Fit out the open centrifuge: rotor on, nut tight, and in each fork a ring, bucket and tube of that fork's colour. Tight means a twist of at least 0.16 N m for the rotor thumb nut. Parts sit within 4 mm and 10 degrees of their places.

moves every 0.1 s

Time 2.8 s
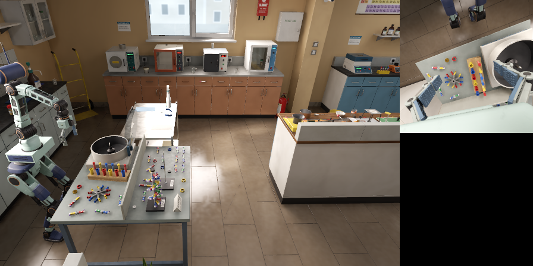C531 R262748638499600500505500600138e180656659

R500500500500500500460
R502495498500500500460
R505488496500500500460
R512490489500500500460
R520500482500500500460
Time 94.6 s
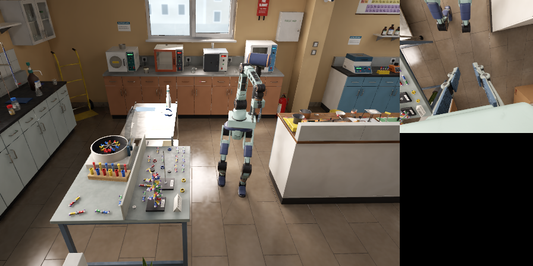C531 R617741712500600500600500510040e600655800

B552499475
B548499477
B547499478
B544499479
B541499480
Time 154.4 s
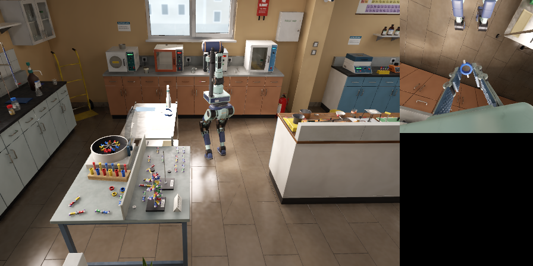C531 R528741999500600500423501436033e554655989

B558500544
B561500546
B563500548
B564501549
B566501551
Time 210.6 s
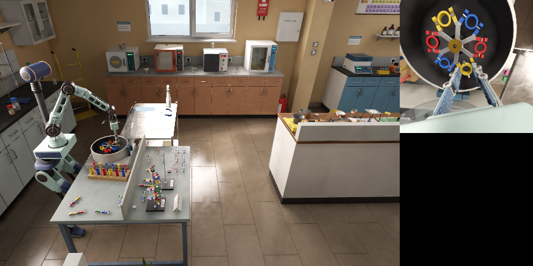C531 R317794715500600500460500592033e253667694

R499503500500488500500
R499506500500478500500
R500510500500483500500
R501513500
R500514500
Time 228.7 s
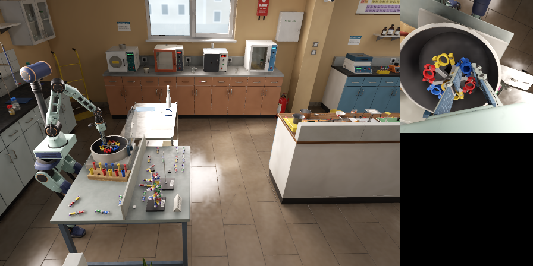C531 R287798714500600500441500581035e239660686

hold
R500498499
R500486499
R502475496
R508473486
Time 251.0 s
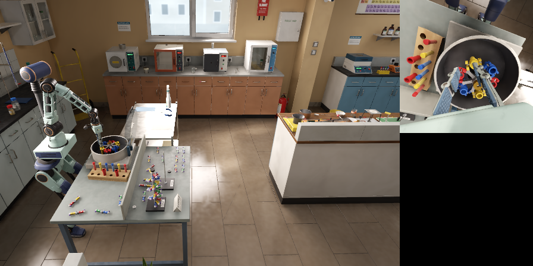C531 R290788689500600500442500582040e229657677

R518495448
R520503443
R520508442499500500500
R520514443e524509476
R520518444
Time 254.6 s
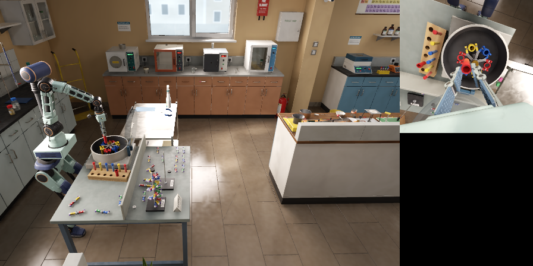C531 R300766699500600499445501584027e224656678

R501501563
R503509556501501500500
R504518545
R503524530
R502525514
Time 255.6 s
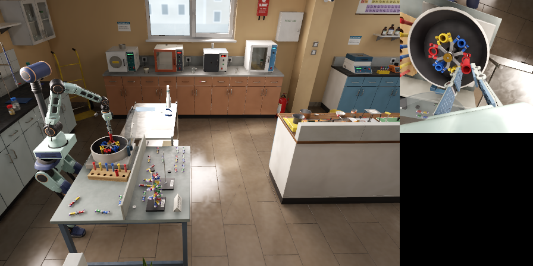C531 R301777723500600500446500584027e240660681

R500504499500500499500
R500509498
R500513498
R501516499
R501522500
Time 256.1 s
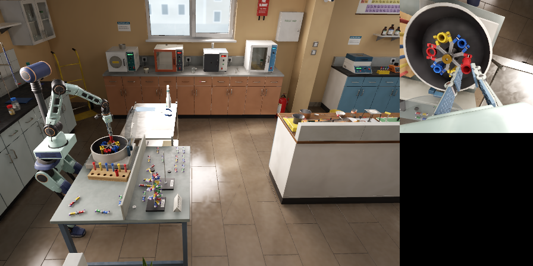C531 R302783723501600499446501584027e243661681

R500529500e519508500
R500531500e520509500
R500527500e518508502
R500520501
R500513500
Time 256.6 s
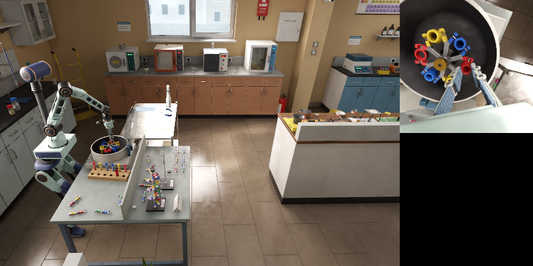C531 R302797723501600499446501584027e252665682

R499506500
hold
hold
hold
R500500500500500500512
hold
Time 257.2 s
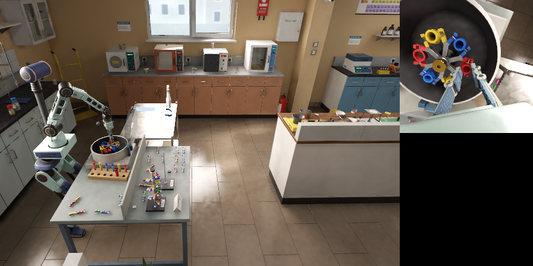C531 R301798723501600499446501584029e253666683

hold
hold
R501498500
R501487499
R502476496
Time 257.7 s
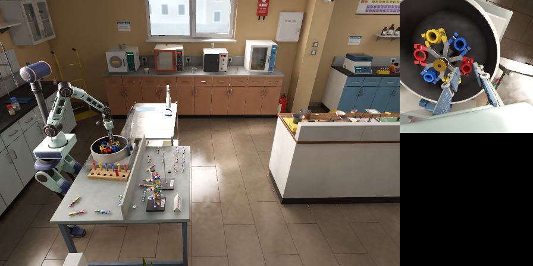C531 R302796723501600500446501584039e252665682

R508472487
R516475475
R522483460
R525492449
R525500443
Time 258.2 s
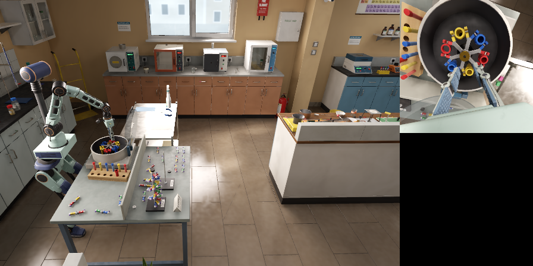C531 R310785707501600500446500584039e246662675

R523505441
R521509440
R521510441
R521511441
R522511442
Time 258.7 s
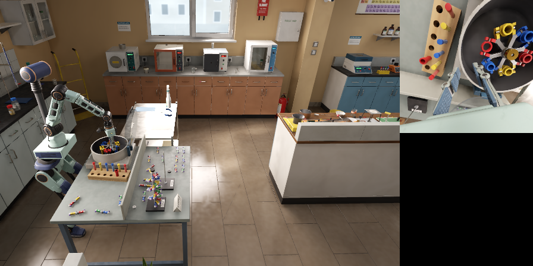C531 R322789675500600500446500584039e252666664

R521513443
R521516442e518518472
R520519444e519521471
R519524446e520523472
R515530457e520524476
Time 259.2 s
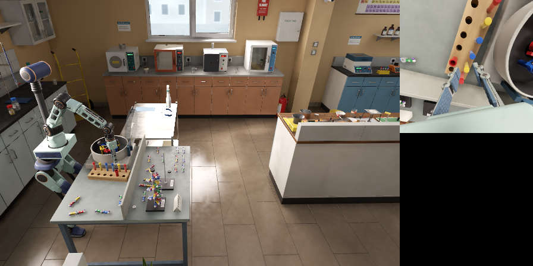C531 R333798645500600501446499584039e262677649

R511534468
R506531483
R502524495
R500513500
R500504501
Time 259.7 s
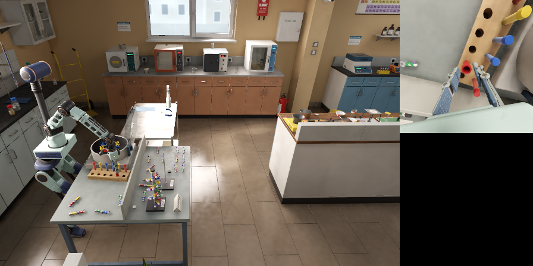C531 R336813635500600500446500584039e269685643

hold
hold
hold
hold
R500500500500500501484
hold
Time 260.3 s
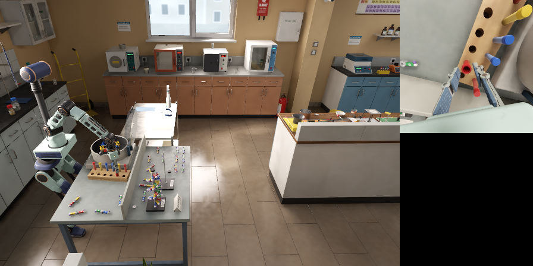C531 R336813636500600500446500584039e270685643

R500500500500500500500
hold
hold
hold
hold
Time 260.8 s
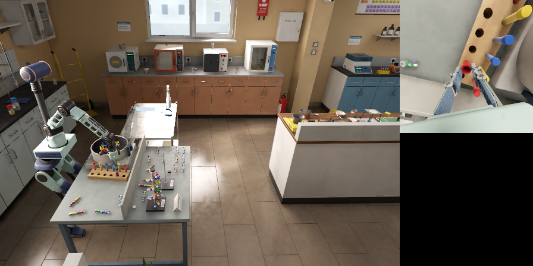C531 R336813636500600500446500584028e269685643

hold
R500493500500500500494
R500480500
R498464501
R494451504
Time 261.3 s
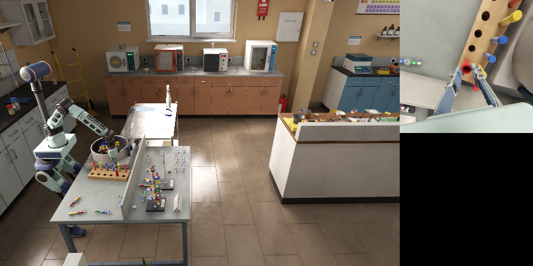C531 R336804636500600500446500584027e266681645

R487446511
R479448522
R474453533
R473459543
R472468550
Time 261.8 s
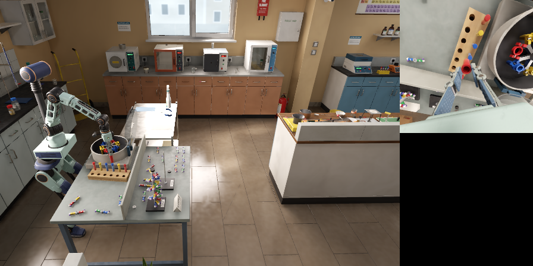C531 R325778649501600500446501584027e248665657

R471476555
R470483556
R469488558
R470495554
R472503548
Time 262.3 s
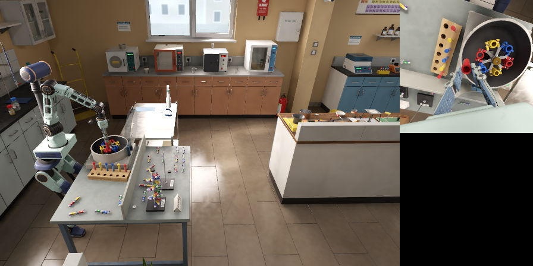C531 R309769679501600499446501584027e231658671

R480512535
R489520520
R495519509
R499510503
hold
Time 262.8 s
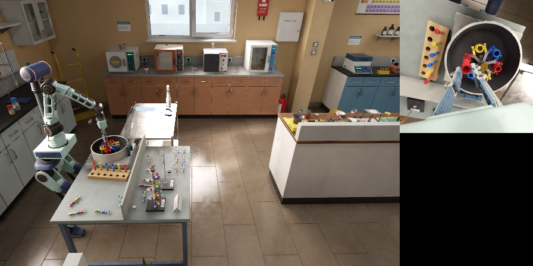C531 R303776689500600500446500584027e231658673

hold
R500504500
R499509501500500499500
R499514501
R500516500
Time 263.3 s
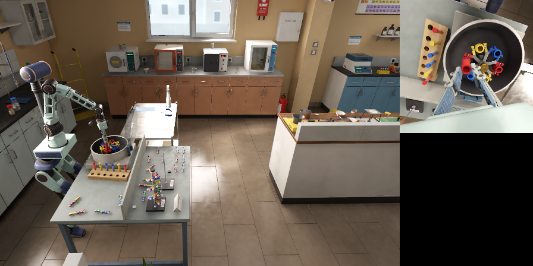C531 R303780689501600500446501584027e233658673

R501523500
R500529500
R500531500e522508492
R500528500e521509492
R500521499
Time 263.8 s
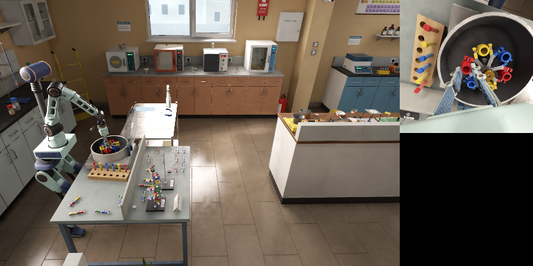C531 R303794689501600500446501584027e244662669

R500513500
R500505500
hold
hold
hold
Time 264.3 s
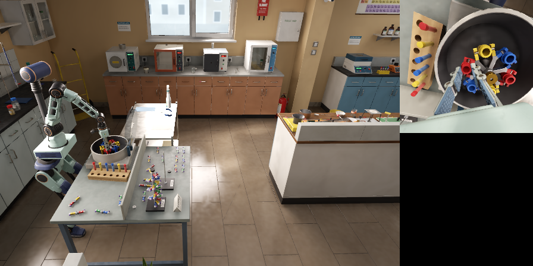C531 R303798689501600500446501584027e246663669

R500500500500500500510
R500500500500500500508
hold
hold
R500493499
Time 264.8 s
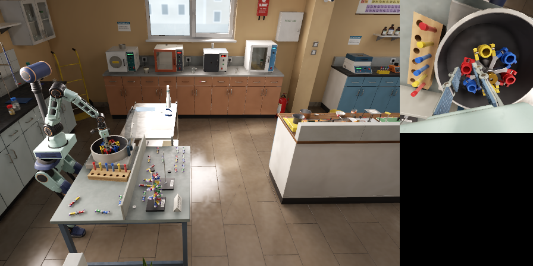C531 R303798689501600500446501584036e246663669

R500481498500501500500
R499475491
R498478479500502500500
R496487463500504501500
R493496447500506501500
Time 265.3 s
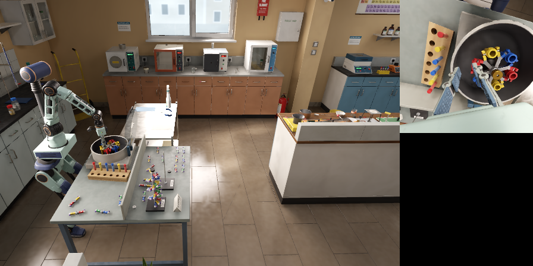C531 R301788677500600500450500587036e237659669

R492508440500507500500
R492519440500508500500
R494529452500507501500
R498536469499505501500
R500536484499503500500
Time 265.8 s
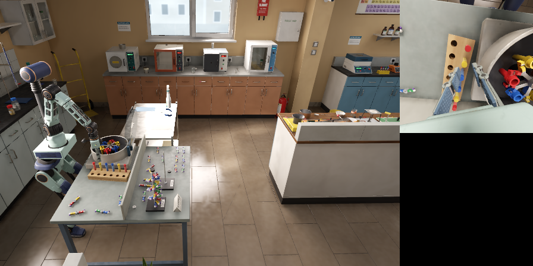C531 R298801653499600501461499592036e242663659

R500530495
R500519499
R500509501
hold
hold
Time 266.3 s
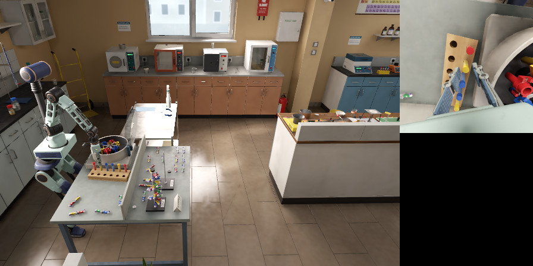C531 R298808652500600500461500592036e248666656

hold
R501499500500500500479
hold
R500500500
hold
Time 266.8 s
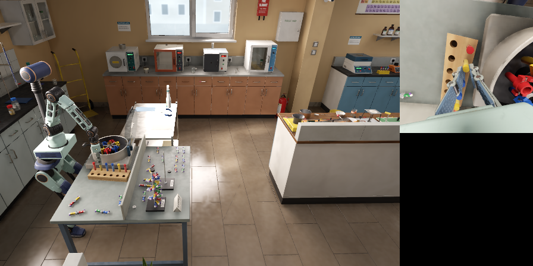C531 R298808653500600500461500592018e248666656

hold
hold
R500493500500500500495
R500481500
R500466501
R502453503
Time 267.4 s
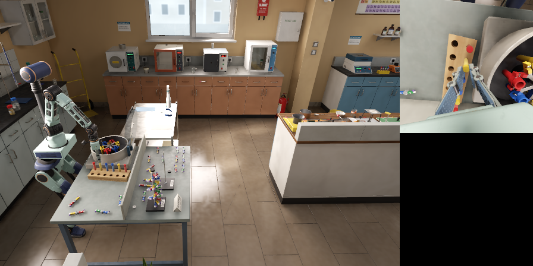C531 R298800653500600500461500592017e242663658

R504445508
R507441515500499501500
R511443525
R515449535
R516460545500499500500
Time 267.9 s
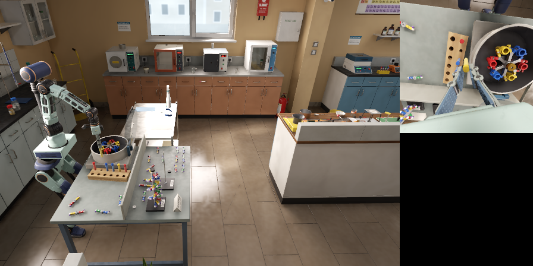C531 R303771663500600500461500592017e227657670

R517471553501499500500
R517482560501499500500
R517491562
R515496563501499500500
R514499564e528507500
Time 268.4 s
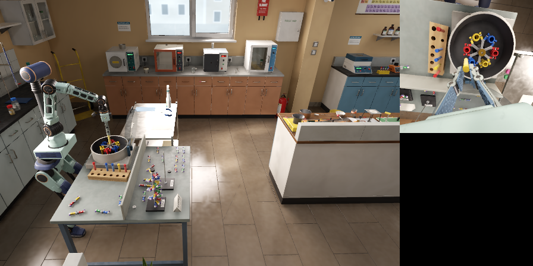C531 R312761694500600499459501591017e233658673

R512503557501499500500
R510508546
R507514531
R504521516
R502520506
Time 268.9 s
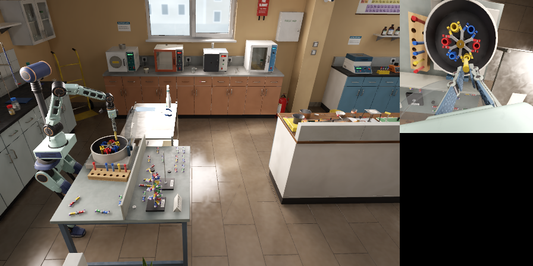C531 R317767715500600500458500591017e247663675

hold
R500501500
hold
R500500500500499500500
hold
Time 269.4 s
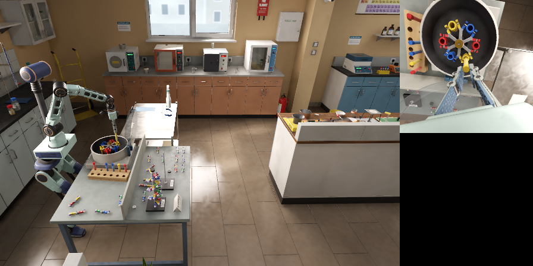C531 R317770716500600500458500591017e248663675

hold
R500504499
R500508499
R500513499
R500516500
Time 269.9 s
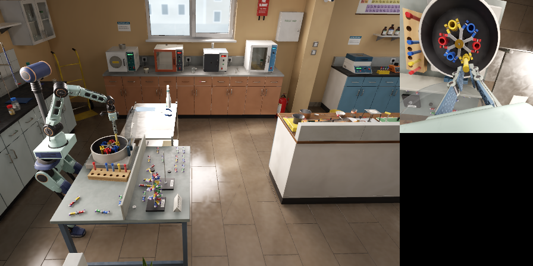C531 R317773715500600500458500591017e249664674

R500524500
R501531501
R501533501
R501530500
R500522500
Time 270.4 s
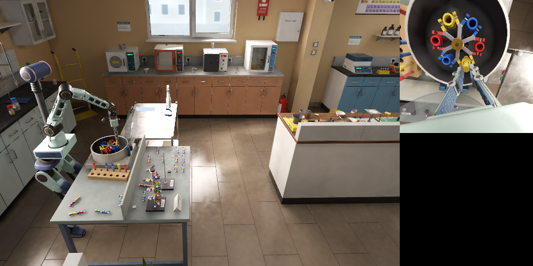C531 R317788715500600500457500591017e257668675

R500514500
R500506500
hold
R500500500
hold
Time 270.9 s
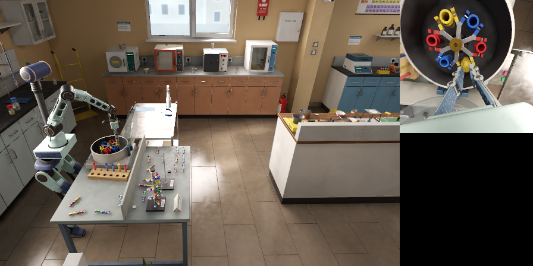C531 R317792715500600500457500591017e259669675

R500500500500500500518
hold
hold
hold
R500498500
